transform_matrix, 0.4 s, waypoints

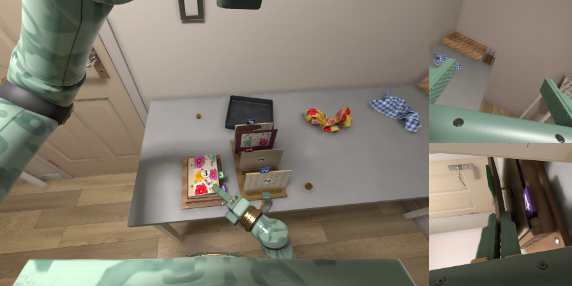R 335 -7 58, 69 71 -14, 2 -21 -98, 4. L 353 -117 575, 15 -99 -7, -96 -16 23, 110. Base. Head 0 54. Camera 129 0 595, 59 0 -81, 0 -100 0
right matrix: 0.727 0.018 0.687 0.335 -0.669 -0.208 0.713 -0.007 0.156 -0.978 -0.139 0.058; gripper: 0.004
left matrix: 0.240 -0.959 0.152 0.353 -0.032 -0.164 -0.986 -0.117 0.970 0.232 -0.071 0.575; gripper: 0.110
base: 0.000 0.000 0.000
head: -0.002 0.942

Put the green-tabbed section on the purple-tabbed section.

right matrix: 0.727 0.017 0.687 0.334 -0.666 -0.224 0.711 -0.006 0.166 -0.974 -0.152 0.055; gripper: 0.005
left matrix: 0.241 -0.959 0.152 0.353 -0.033 -0.164 -0.986 -0.117 0.970 0.232 -0.071 0.575
